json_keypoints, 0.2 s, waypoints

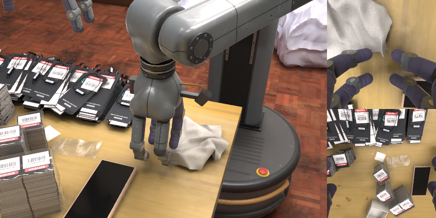R 694 -300 260, 0 0 -100, 0 100 0, 151, tips 22 -87 176, 22 87 176, -22 87 176, -22 -87 176. L 737 -52 32, -3 0 -100, 100 -1 -3, 28, tips 22 23 176, 22 -24 176, -22 -23 176, -22 23 176. Camera 1292 136 547, -77 -25 -58, -31 95 0
{"right": {"points": [693.7, -300.1, 380.4, 693.6, -385.7, 260.4, 693.6, -214.4, 260.4], "thumb": [22.1, -87.4, 176.0], "index": [22.1, 87.2, 176.1], "middle": [-22.1, 87.2, 176.1], "ring": [-22.1, -87.2, 176.1]}, "left": {"points": [741.2, -51.4, 152.1, 761.2, -51.8, 31.4, 713.2, -51.3, 33.0], "thumb": [22.2, 23.4, 175.9], "index": [22.1, -23.7, 175.7], "middle": [-22.1, -23.0, 175.8], "ring": [-22.1, 23.2, 175.7]}}

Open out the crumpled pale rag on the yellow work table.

{"right": {"points": [693.6, -300.1, 380.5, 693.5, -385.7, 260.5, 693.5, -214.4, 260.5]}, "left": {"points": [741.4, -51.5, 156.9, 761.6, -51.9, 36.1, 713.2, -51.5, 37.7], "thumb": [22.2, 23.3, 175.9], "index": [22.1, -23.9, 175.7], "middle": [-22.1, -23.3, 175.8], "ring": [-22.1, 23.9, 175.7]}}
